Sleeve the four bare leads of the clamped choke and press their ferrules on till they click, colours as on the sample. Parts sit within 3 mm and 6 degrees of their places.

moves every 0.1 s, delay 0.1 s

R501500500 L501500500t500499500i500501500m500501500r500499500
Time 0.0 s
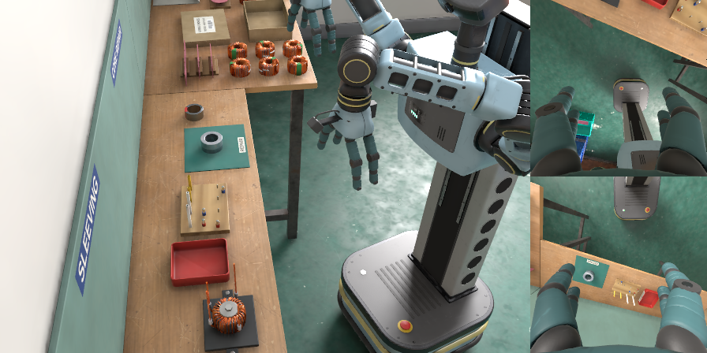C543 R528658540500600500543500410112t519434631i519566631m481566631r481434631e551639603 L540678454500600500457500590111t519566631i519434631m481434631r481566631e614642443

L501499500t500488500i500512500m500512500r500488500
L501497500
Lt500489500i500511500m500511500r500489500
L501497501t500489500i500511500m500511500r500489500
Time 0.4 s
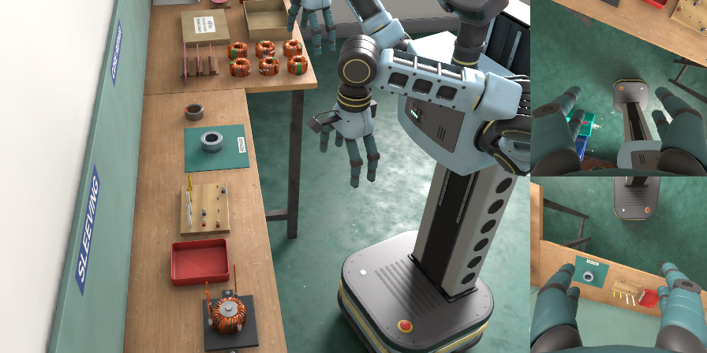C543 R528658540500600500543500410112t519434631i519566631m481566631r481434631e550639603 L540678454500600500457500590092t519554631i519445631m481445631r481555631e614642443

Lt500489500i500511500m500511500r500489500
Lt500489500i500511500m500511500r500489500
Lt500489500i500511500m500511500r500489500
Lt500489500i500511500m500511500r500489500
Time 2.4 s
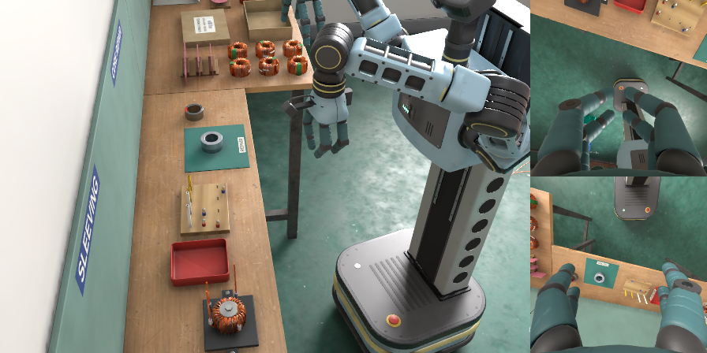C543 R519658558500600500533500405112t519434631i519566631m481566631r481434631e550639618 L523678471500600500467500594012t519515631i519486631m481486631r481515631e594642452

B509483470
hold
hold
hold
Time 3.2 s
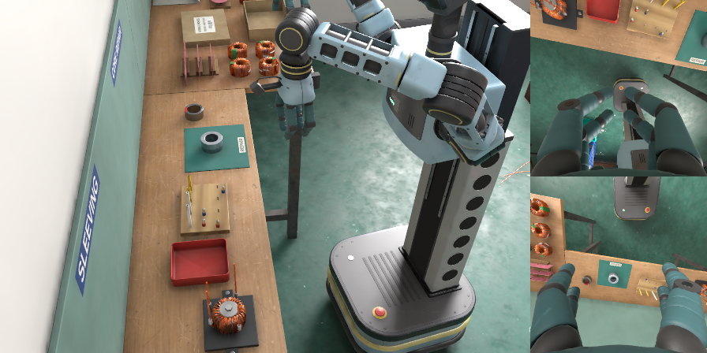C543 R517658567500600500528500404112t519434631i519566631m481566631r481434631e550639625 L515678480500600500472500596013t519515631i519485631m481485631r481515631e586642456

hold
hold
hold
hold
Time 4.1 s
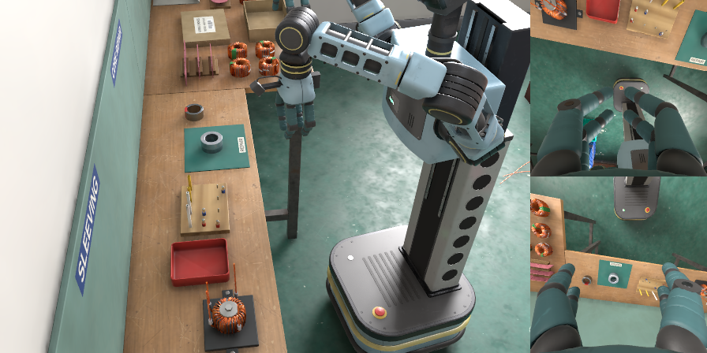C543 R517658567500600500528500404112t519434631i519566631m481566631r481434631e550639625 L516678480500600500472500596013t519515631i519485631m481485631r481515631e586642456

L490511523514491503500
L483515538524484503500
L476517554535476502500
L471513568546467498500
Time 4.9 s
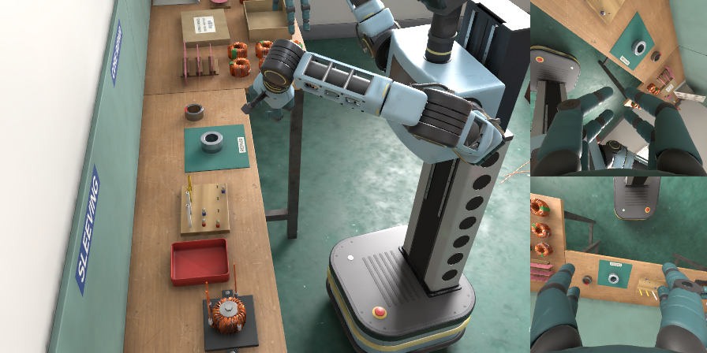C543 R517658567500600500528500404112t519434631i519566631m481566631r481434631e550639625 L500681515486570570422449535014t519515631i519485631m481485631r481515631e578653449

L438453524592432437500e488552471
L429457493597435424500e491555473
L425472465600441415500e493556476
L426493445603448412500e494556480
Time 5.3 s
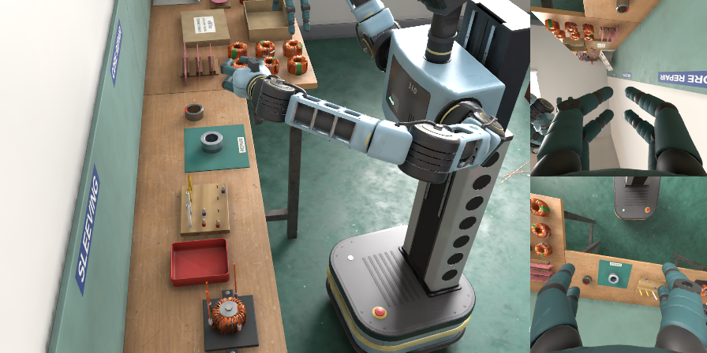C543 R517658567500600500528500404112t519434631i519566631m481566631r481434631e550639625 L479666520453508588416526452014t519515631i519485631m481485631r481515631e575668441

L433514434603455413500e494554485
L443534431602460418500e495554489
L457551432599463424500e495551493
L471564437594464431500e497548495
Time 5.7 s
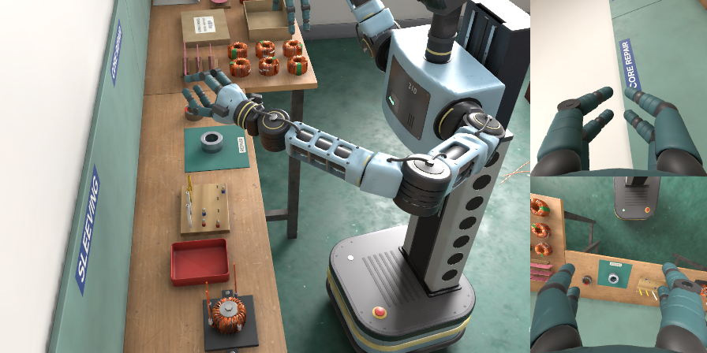C543 R517658567500600500528500404112t519434631i519566631m481566631r481434631e550639625 L459671500415492552496600508014t519515631i519485631m481485631r481515631e574683437

L485572443587465438500e501545496
L498576452578467445500e502539497
L507573462567469452500e502535499
L513565472555473460500
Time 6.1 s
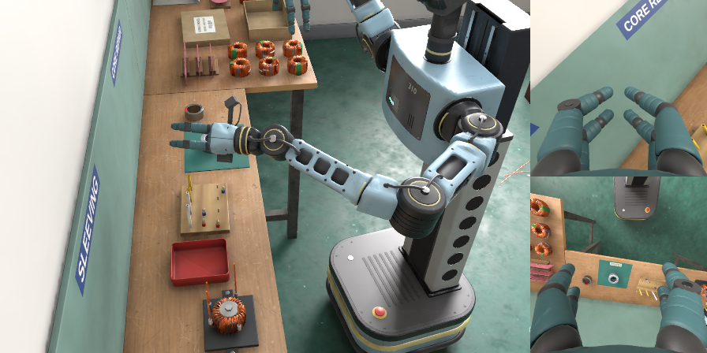C543 R517657567500600500528500404112t519434631i519566631m481566631r481434631e550639625 L455694484404519522529547583014t519515631i519485631m481485631r481515631e574696436

L515553481543477468500
L514539487530483476500
L510524493518489485500
L506512496509494492500
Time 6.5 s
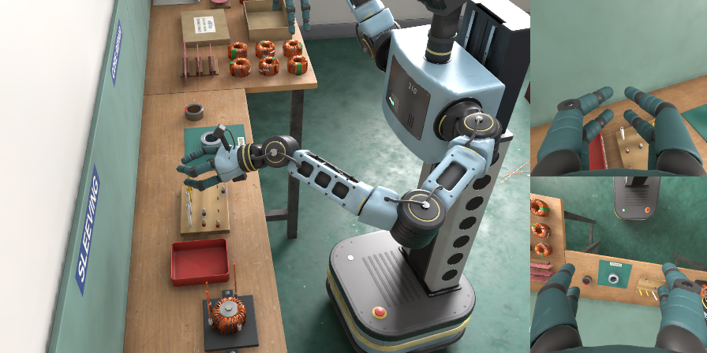C543 R517658567500600500528500404112t519434631i519566631m481566631r481434631e550639625 L459708478410540514517504598014t519515631i519485631m481485631r481515631e575701435

hold
L502501500
hold
hold
L498507501
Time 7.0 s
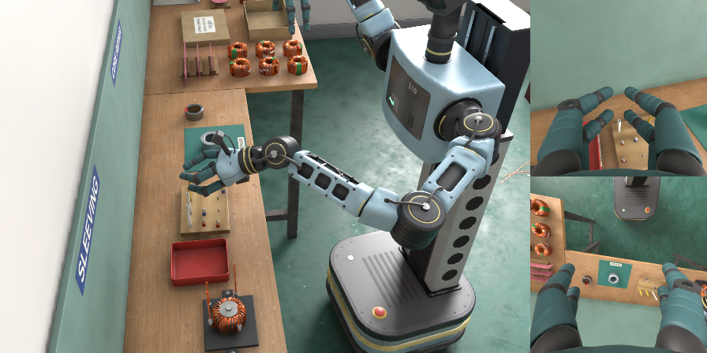C543 R517658567500600500528500404112t519434631i519566631m481566631r481434631e550639625 L459710478410542514515500599014t519515631i519485631m481485631r481515631e575702435

L494516502
L488527503
L485534504
L487534504
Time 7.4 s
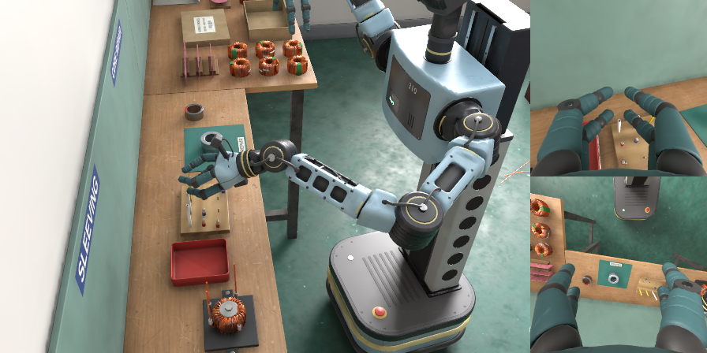C543 R517658567500600500528500404112t519434631i519566631m481566631r481434631e550639625 L457715478410542514515500599014t519515631i519485631m481485631r481515631e573704437

L492529503
L497520502
L500510501
hold
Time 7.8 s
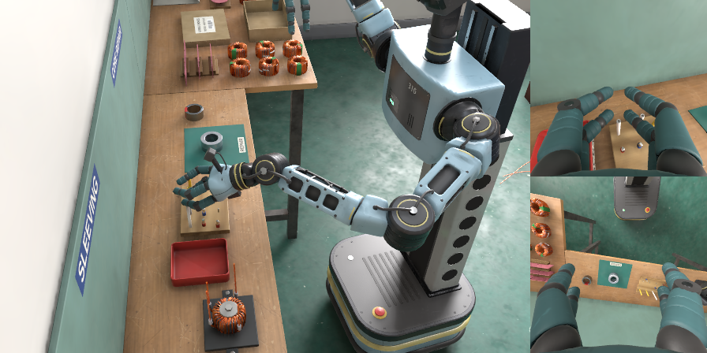C543 R517658567500600500528500404112t519434631i519566631m481566631r481434631e550639625 L454723479410542514515500599014t519515631i519485631m481485631r481515631e572708439

hold
hold
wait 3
L501505500
L501511501
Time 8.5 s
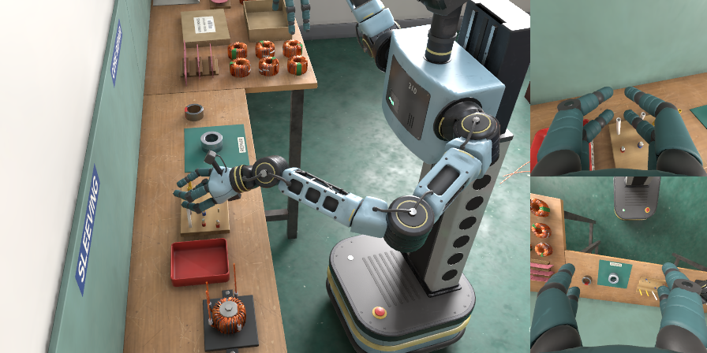C543 R517658567500600500528500404112t519434631i519566631m481566631r481434631e550639625 L454724479410542514515500599014t519515631i519485631m481485631r481515631e573708439

L500516501
L501517501
L501512500
hold
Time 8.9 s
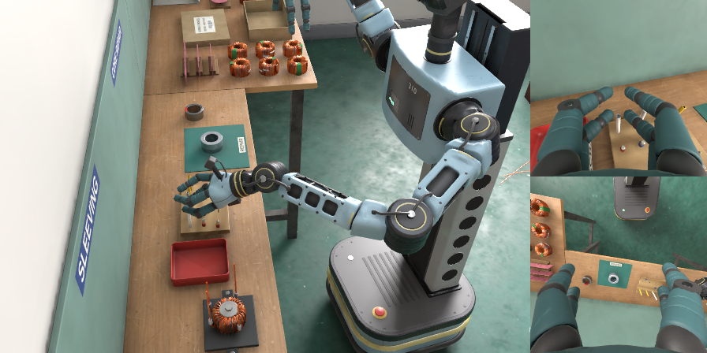C543 R517658567500600500528500404112t519434631i519566631m481566631r481434631e550639625 L454729479410542514515500599014t519515631i519485631m481485631r481515631e573711440

L501502500
Lt500494500i500505500m500506500r500495500
hold
Lt500494500i500505500m500506500
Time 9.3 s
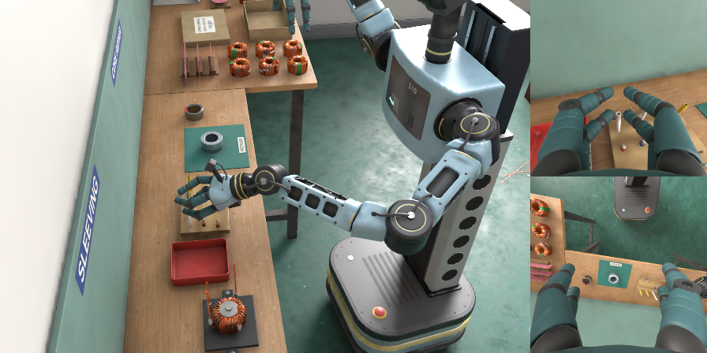C543 R517658567500600500528500404112t519434631i519566631m481566631r481434631e550639625 L454730479410542514515500599006t519511632i519488631m481489631r481512631e573711440

Lt500494500i500505500m500506500r500495500
Lt500494500i500505500m500501500r500499500
Li500505500r500500499
Lt500497498i500503498m500506497r500495498
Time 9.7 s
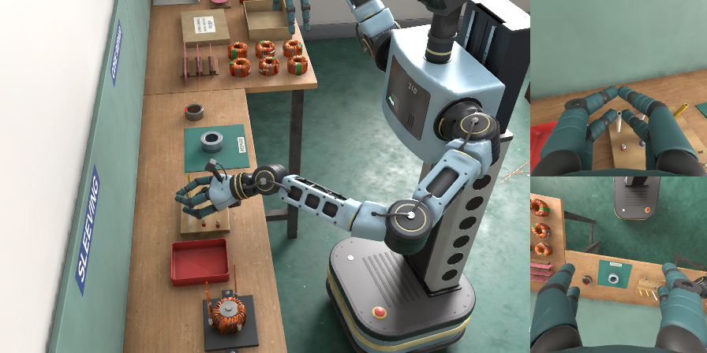C543 R517658567500600500528500404112t519434631i519566631m481566631r481434631e550639625 L454730479410542514515500599000t519506632i519492632m481490632r481512631e573711440

Li500504498m500508497r500493498
Li500504497
Li500504498r500494498
hold
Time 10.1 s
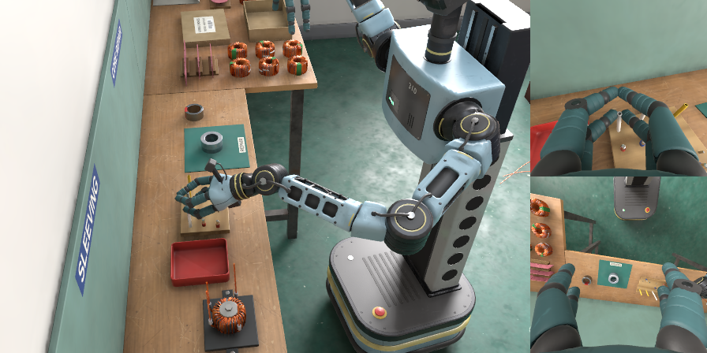C543 R517658567500600500528500404112t519434631i519566631m481566631r481434631e550639625 L454730479410542514515500599000t519505631i519493631m481492631r481511631e573711440

L501498500
L501488500e498491499
L501474500
L501456500
L502443498
L504437489
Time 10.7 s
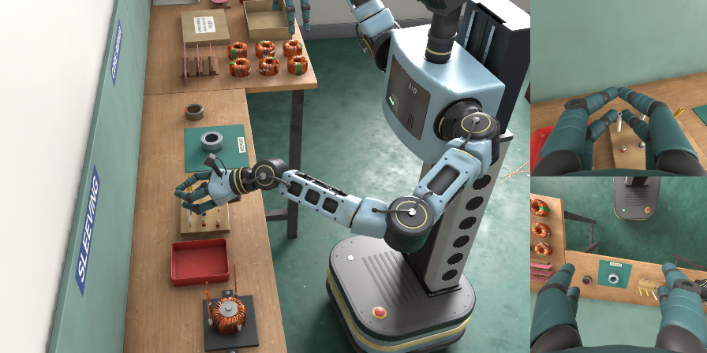C543 R517658567500600500528500404112t519434631i519566631m481566631r481434631e550639625 L454722479410542514515500599000t519505631i519493631m481492632r481511631e572706439

L507438476e506471490
L511450460501498500500
L515462446501496500500
L517473438500495500500
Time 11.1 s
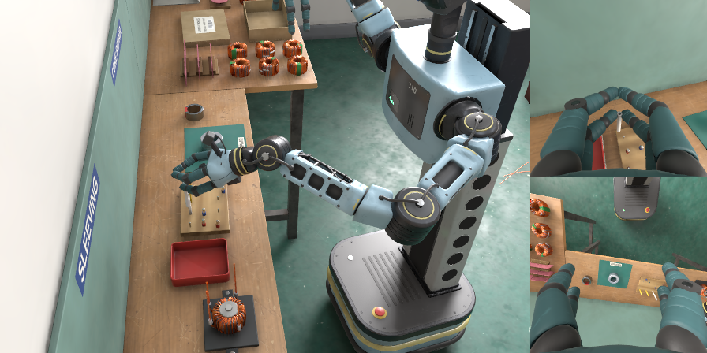C543 R517658567500600500528500404112t519434631i519566631m481566631r481434631e550639625 L456705471410542513514500599000t519506631i519493631m481492632r481511631e575699435

L518479433500495500500
L518481432500495500500
L518481431500495500500t500498499e524492485
L518481431500495500500e522490487
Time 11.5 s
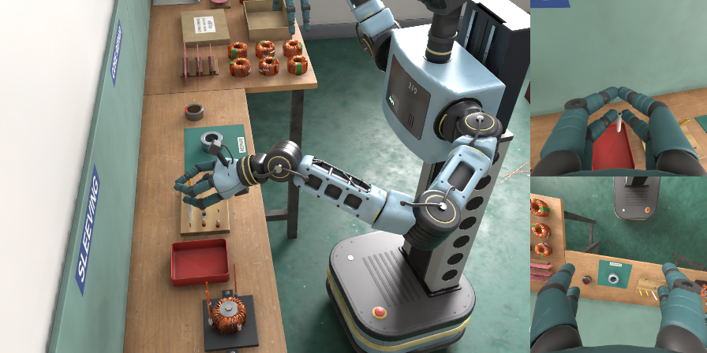C543 R517658567500600500528500404112t519434631i519566631m481566631r481434631e550639625 L461698451410543508509500600000t519506631i519493631m481492632r481511631e583697430

L518481431500495500500
L518482431500495500500i500503499
L518482432500495501500
L518483433500495500500
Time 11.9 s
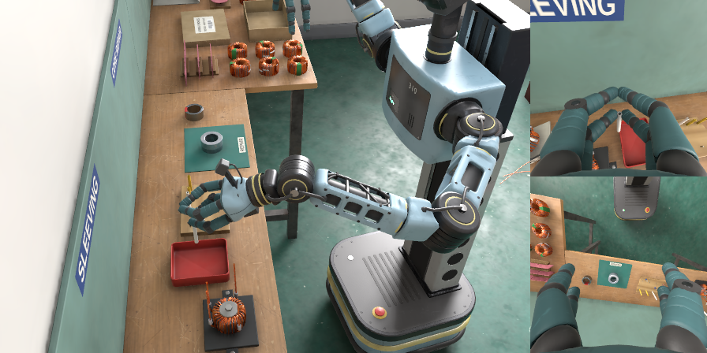C543 R517658567500600500528500404112t519434631i519566631m481566631r481434631e550639625 L466693430410543504504499600000t519506631i519493631m481492632r481511631e588694427

L518484435499495500500
L515491448499496500500
L511500463
L506504479
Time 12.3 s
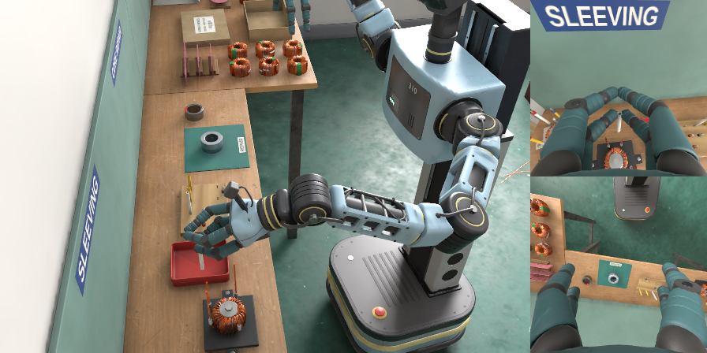C543 R517657567500600500528500404112t519434631i519566631m481566631r481434631e550639625 L470689410410543500500500600000t519506631i519492631m481492632r481511631e590693426

L503504490
L502501497500499500500
hold
L501499501
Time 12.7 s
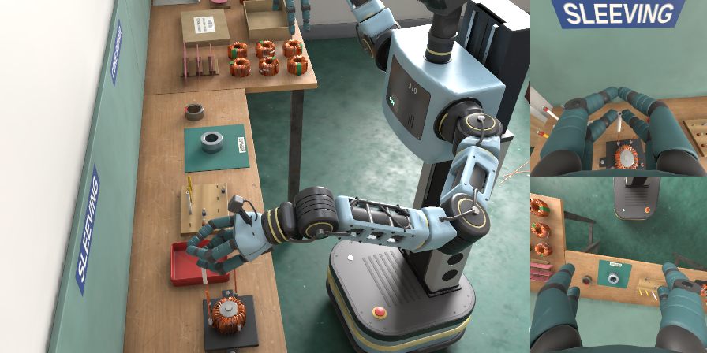C543 R517658567500600500528500404112t519434631i519566631m481566631r481434631e550639625 L471690406409543499499500600000t519506631i519492631m481492632r481511631e590694426

L501499501
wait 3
L501498502
hold
hold
L500499502
hold
hold
L501499501
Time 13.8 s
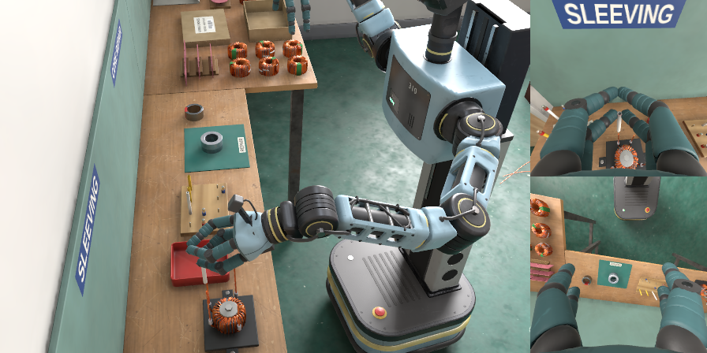C543 R517658567500600500528500404112t519434631i519566631m481566631r481434631e550639625 L471690407410543499498500600000t519506631i519492631m481492632r481511631e590694426

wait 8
L501507501
L501514501501500501500
L501519501
L501519501
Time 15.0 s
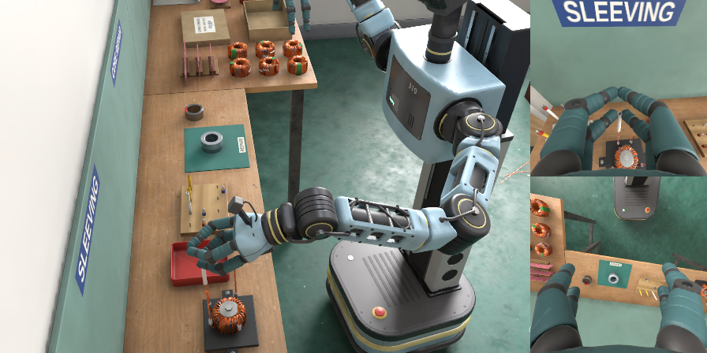C543 R517658567500600500528500404112t519434631i519566631m481566631r481434631e550639625 L471692406409542499498499600000t519506631i519492631m481492632r481511631e591695425

L501517501
L501515501
L501517501
L501520501e504505499
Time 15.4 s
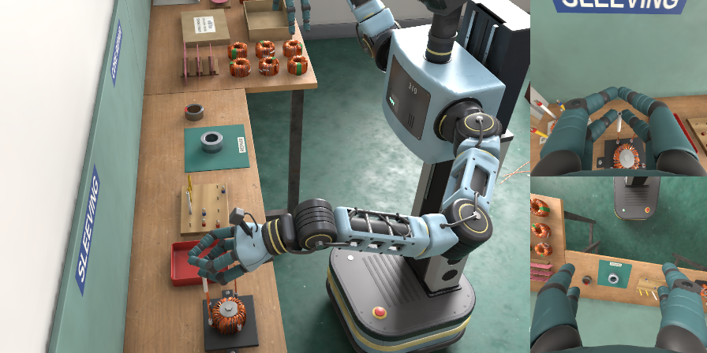C543 R517658567500600500528500404112t519434631i519566631m481566631r481434631e550639625 L471698406409542499498499600000t519506631i519492631m481492632r481511631e592697425

L501528501e506508499
L501535501e506510499
L501541502e506511499
L501543501e505513500
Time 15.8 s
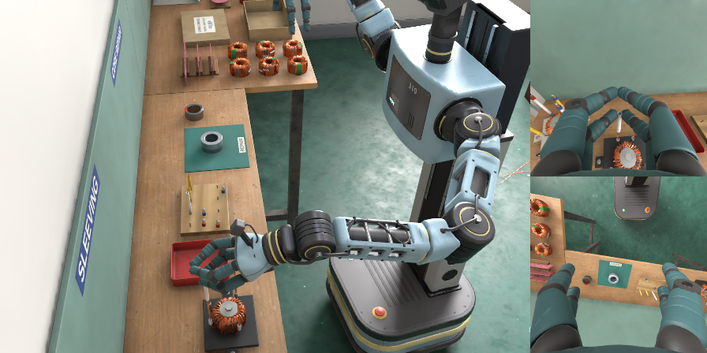C543 R517657567500600500528500404112t519434631i519566631m481566631r481434631e550639625 L471707406409542499498499600000t519506631i519492631m481492632r481511631e594700424

L502540501
L501534501
L501523501t500501499i500500499m500503498r500496498
Lt500506500i500496500m500497499r500501499
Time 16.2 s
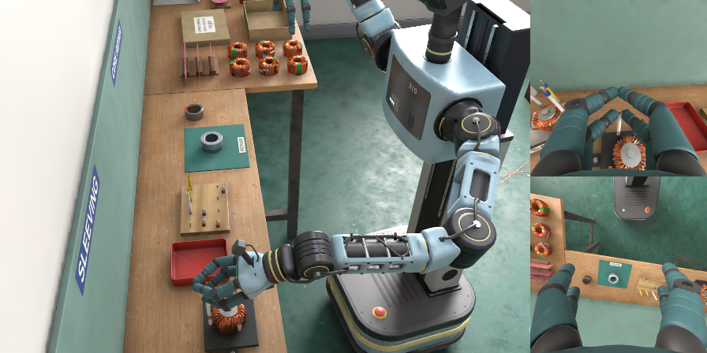C543 R517657567500600500528500404112t519434631i519566631m481566631r481434631e550639625 L471719406409542499498499600000t519506631i519492631m481492631r481511631e596703424

Lt500509501i500492501m500494500r500504500
Li500493501m500493500
Lt500504500m500495500r500503500
Lr500501500
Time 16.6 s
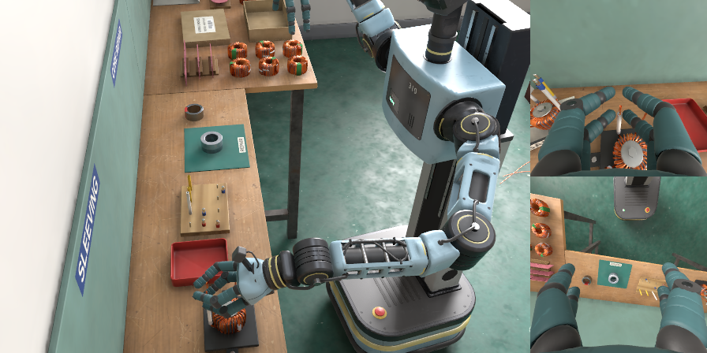C543 R517658567500600500528500404112t519434631i519566631m481566631r481434631e550639625 L471721406409542499498499600012t519514631i519486631m481486631r481514631e596704424

hold
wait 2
L501486501
L501471502
L500452505
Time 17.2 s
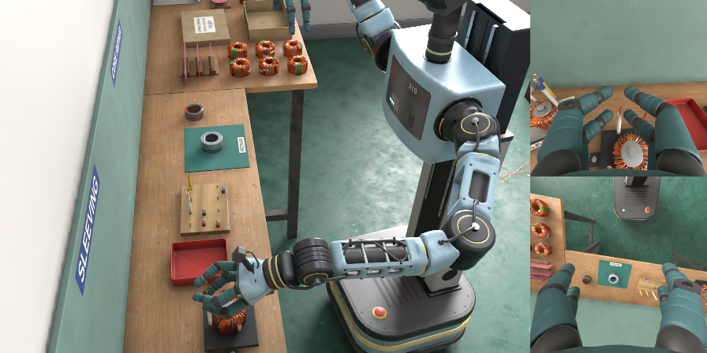C543 R517658566500600500528500404112t519434631i519566631m481566631r481434631e550639625 L471719406409542499498499600014t519515631i519485631m481485631r481515631e596703424

L499440512
L495446529
L491461547500501500500
L487484562
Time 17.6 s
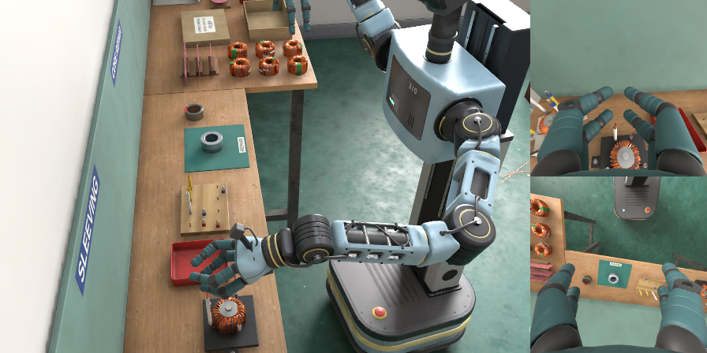C543 R517657567500600500528500404112t519434631i519566631m481566631r481434631e550639625 L470704411409542499499499600014t519515631i519485631m481485631r481515631e593698425

L485502570500502500500e488499505
L484514573500503500500
L484519574
L485522575499503500500
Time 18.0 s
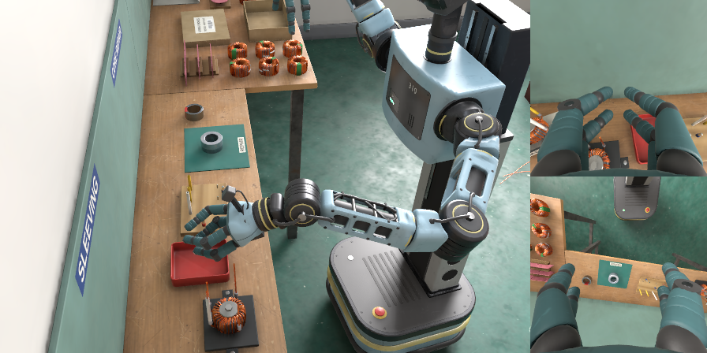C543 R517658567500600500528500404112t519434631i519566631m481566631r481434631e550639625 L465704431409542501500499600014t519515631i519485631m481485631r481515631e589699426

L485522575
L485522575499503500500e473512517
L485522575e471512520
L485522575500503500500e468513524
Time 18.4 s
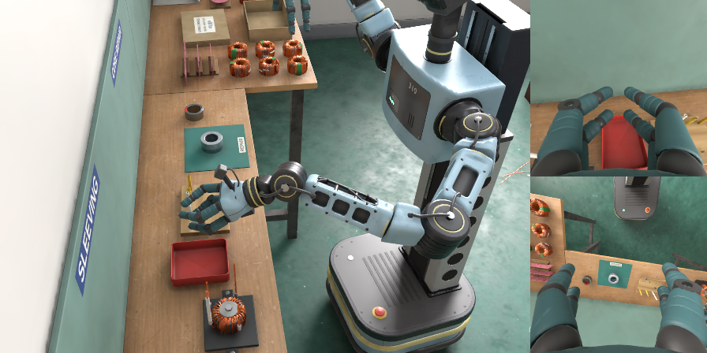C543 R517658567500600500528500404112t519434631i519566631m481566631r481434631e550639625 L461711454409542503503500600014t519515631i519485631m481485631r481515631e581702431

L485522575e466513528
L485522574500503501500e466514531
L486522571e467513533
L489523558500502500500
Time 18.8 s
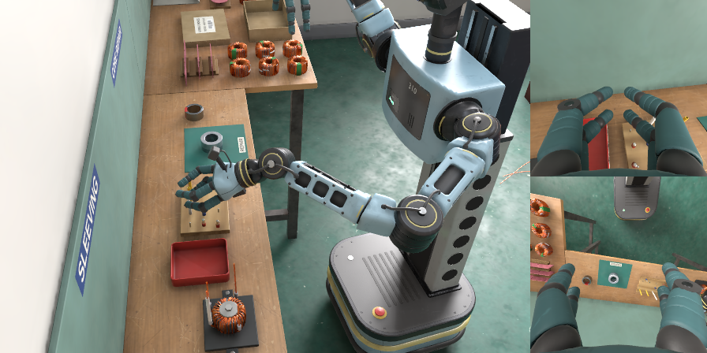C543 R517658567500600500528500404112t519434631i519566631m481566631r481434631e550639625 L456718477410542505505500600014t519515631i519485631m481485631r481515631e571706440

L492522543500502500500
L496516525
hold
hold
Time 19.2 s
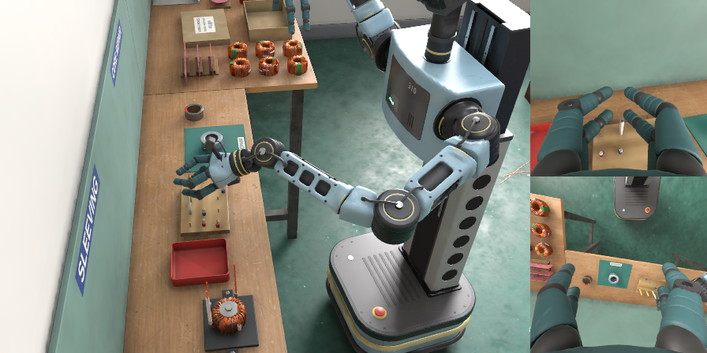C543 R517658567500600500528500404112t519434631i519566631m481566631r481434631e550639625 L453724490410542506507500600014t519515631i519485631m481485631r481515631e567710445

hold
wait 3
L501500499
hold
hold
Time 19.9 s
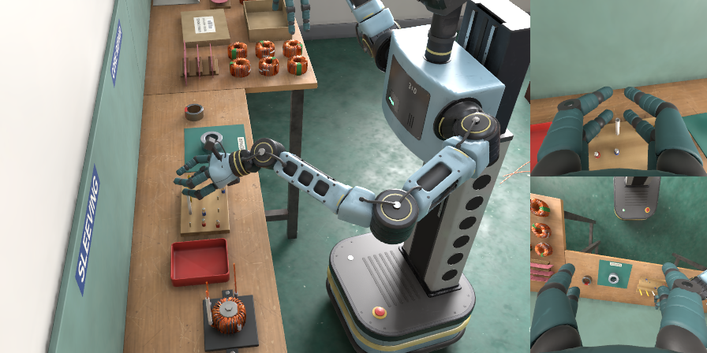C543 R517658567500600500528500404112t519434631i519566631m481566631r481434631e550639625 L453725490410542507507500600014t519515631i519485631m481485631r481515631e567710446

L501499499
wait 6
L501505500
L502510501
L502514501
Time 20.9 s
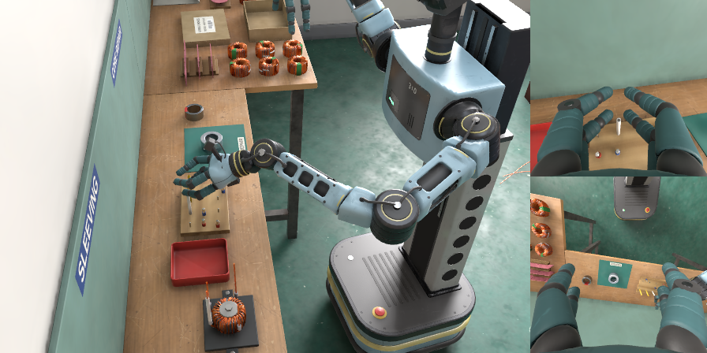C543 R517658567500600500528500404112t519434631i519566631m481566631r481434631e550639625 L453725490410542507507500600014t519515631i519485631m481485631r481515631e567710446

L502515500
L501511500
hold
hold
